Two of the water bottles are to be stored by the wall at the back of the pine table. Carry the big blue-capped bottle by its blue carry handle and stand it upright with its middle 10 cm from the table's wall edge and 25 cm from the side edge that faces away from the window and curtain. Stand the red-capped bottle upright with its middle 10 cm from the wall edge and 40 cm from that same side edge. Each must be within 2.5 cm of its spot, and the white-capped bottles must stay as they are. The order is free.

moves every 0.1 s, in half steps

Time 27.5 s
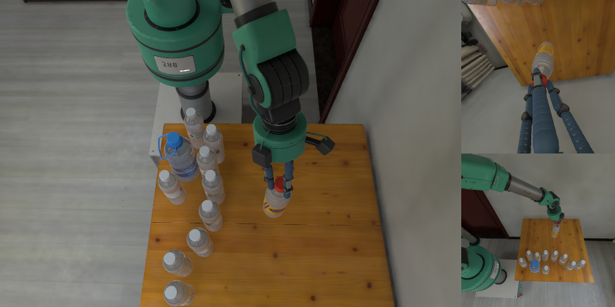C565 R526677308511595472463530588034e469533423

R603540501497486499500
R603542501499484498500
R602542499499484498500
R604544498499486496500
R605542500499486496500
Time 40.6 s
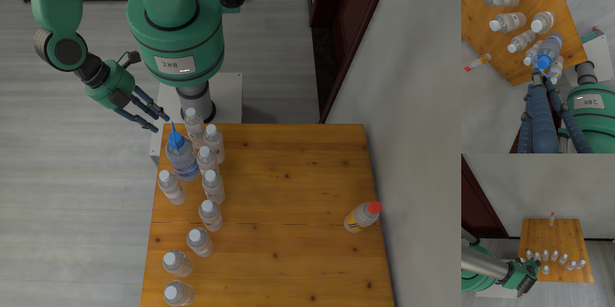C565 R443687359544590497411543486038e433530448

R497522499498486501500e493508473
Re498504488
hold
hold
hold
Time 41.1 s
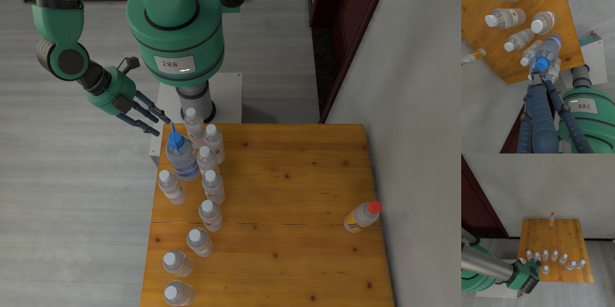C565 R443690359544590499412543480038e432531445

R506510500
R511520501501502502500
R517536501
R523546501500502500500
R523546501500502500500
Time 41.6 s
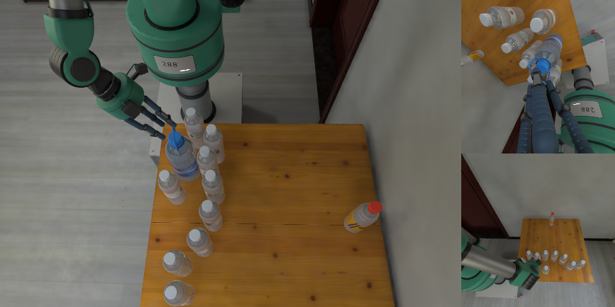C565 R447697359543590499411542482038e432533440

R519538500
R515530501
R513524500
R506512500
hold
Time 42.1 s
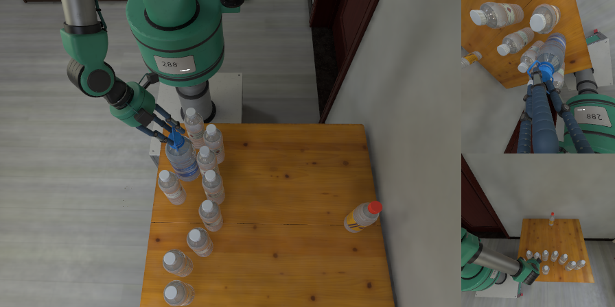C565 R451705359543590499411542482038e433536435

hold
R500500500500500500462
R500500500
hold
hold
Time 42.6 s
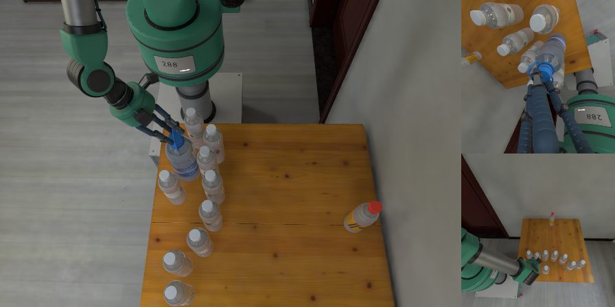C565 R451705359543590499411542482028e433536435

hold
hold
hold
hold
R494494500499500498500
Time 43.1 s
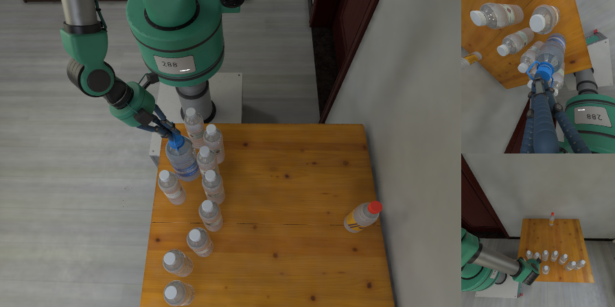C565 R450705359543590499411542482010e433536435

R485488499501502496500
R487474498501504496500
R491456497499510498500
R494430500498518501500
R490402503497524499500
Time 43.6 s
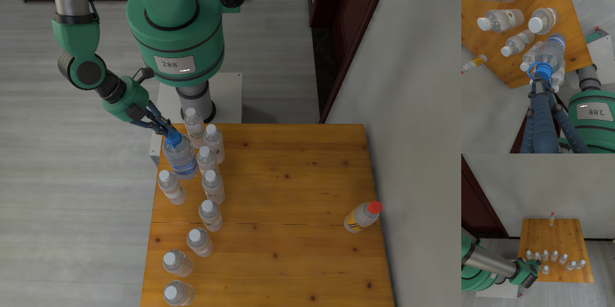C565 R448698359544590495411543489010e433533442

R490390501499528498500
R490400503499526498500
R492424502499520498500
R496446501499514498500
R497470499
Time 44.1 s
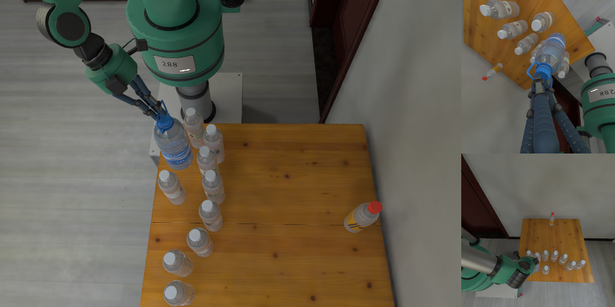C565 R446677360542590487410544508010e437526462

R497486499
hold
hold
R498474501500506500500
R498454501499512498500
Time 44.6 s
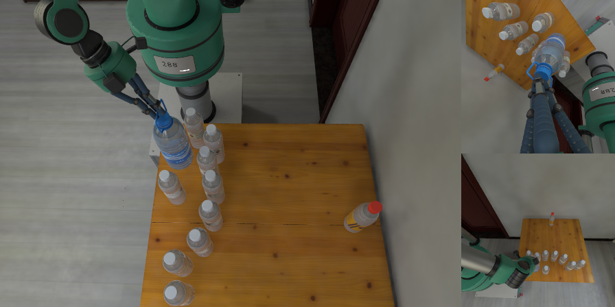C565 R446675359542590486411544510010e437525464

R501426502497518499500
R502406499497524499500
R506390500498528501500
R515384500500528500500
R530390497497528499500
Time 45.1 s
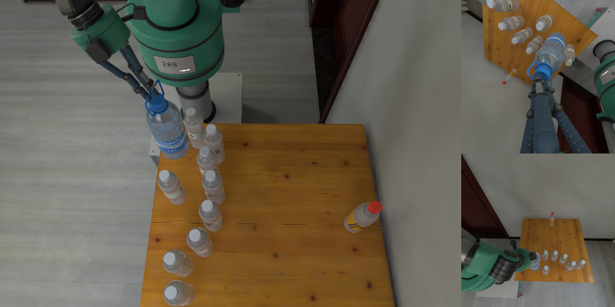C565 R448652359537590477415543530010e442522485

R549400495497526499500
R573426493497518499500
R594454493499510496500
R604484492
R606500491
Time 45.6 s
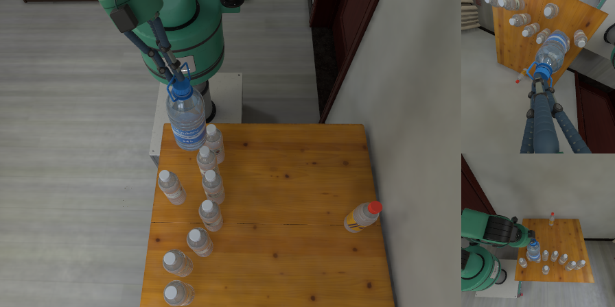C565 R468637357532590471420542543010e440522497

R608510489
R606516490
R604520492
R603524493
R603528493
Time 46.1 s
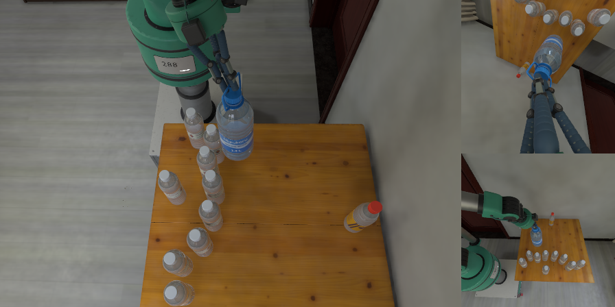C565 R497644354532590471420542543010e439521486

R601530493
R600532491
R600536491
R600538491
R600536491
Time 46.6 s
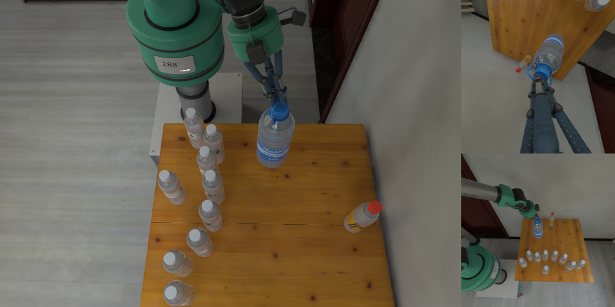C565 R525655352533590471420543543010e447522469

R598536492
R598536492
R598536492
R598534490
R598536490
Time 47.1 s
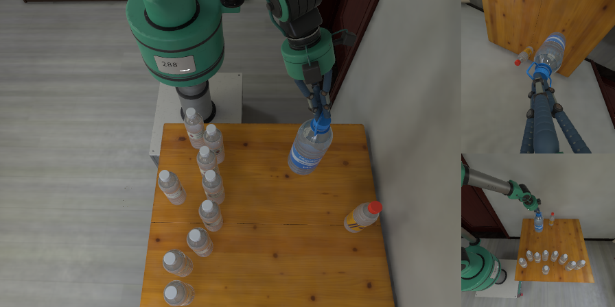C565 R552667350533590471420543543010e463526453

R598536492
R598536492
R596538493
R591544490
R584548492
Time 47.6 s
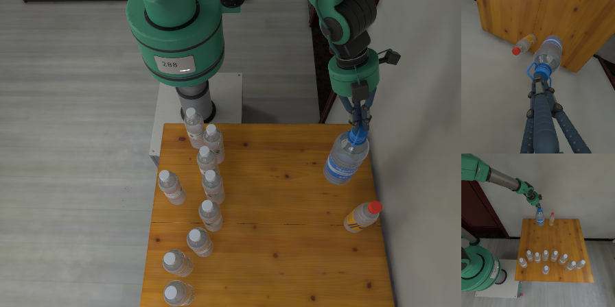C565 R578680347533590471420543543010e482535439

R572552494
R561558495
R546564494
R529566497
R512550498
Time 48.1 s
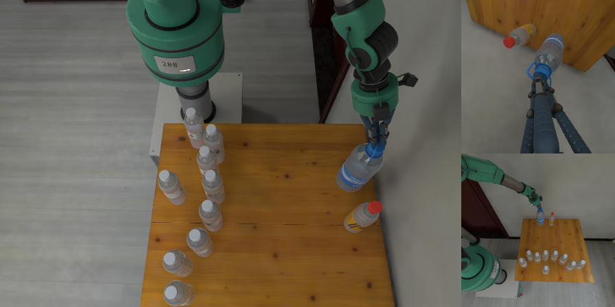C565 R594698346533590471420543542010e498546430

R502536499
R497520499
R498512501
R498502501
hold
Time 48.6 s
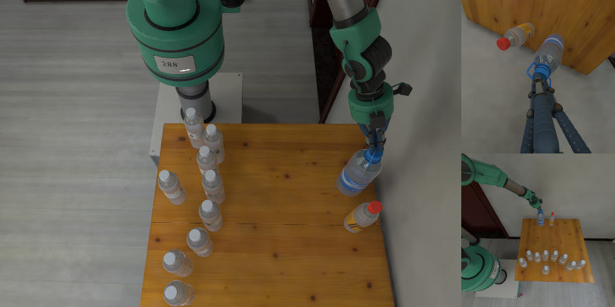C565 R595705346534589471421544542010e501549427

hold
R497498503
hold
R498504501501500502522
R500504500
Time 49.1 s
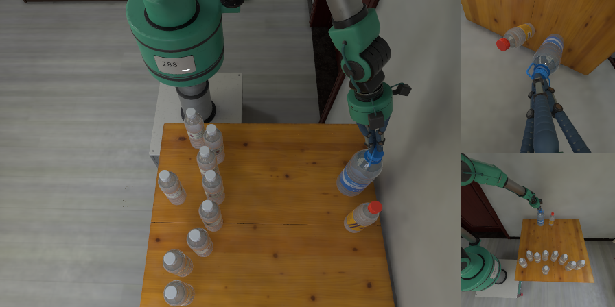C565 R594705346534589471421544542009e501549427

hold
hold
hold
R495490504
R490476509500500500520
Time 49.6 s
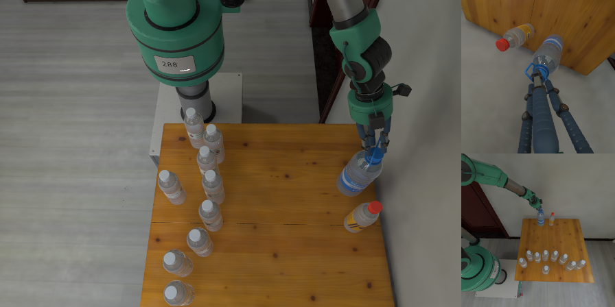C565 R594705346534590471420543542032e500549427

R478452515
R463434522500500500540
R451424524500500500540
R443428524500500500540
R449446518501500502540
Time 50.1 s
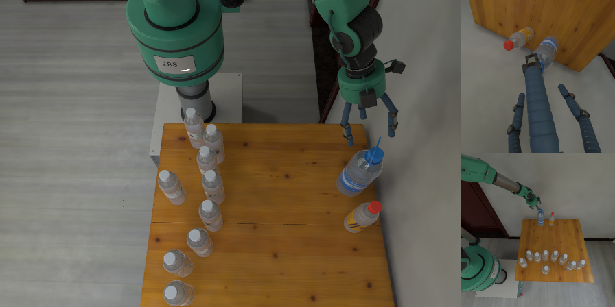C565 R584689351534589471421544542103e487538438

R460462513
R479482507
R492494502
R498500501
hold
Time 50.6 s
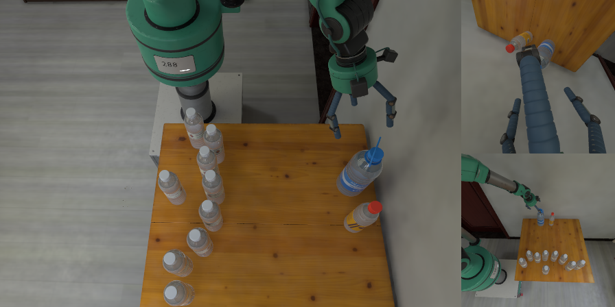C565 R578684353534590471420544542128e482535442

hold
hold
hold
hold
hold
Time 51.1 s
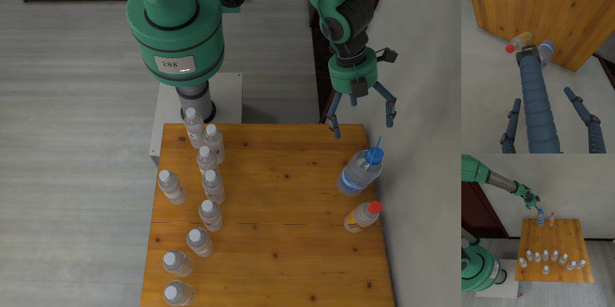C565 R578683353533590471420543542128e482535441

hold
hold
hold
hold
hold
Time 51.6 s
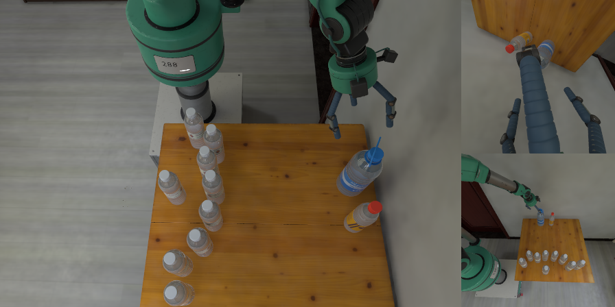C565 R578684353533590471420543542128e482535441

done
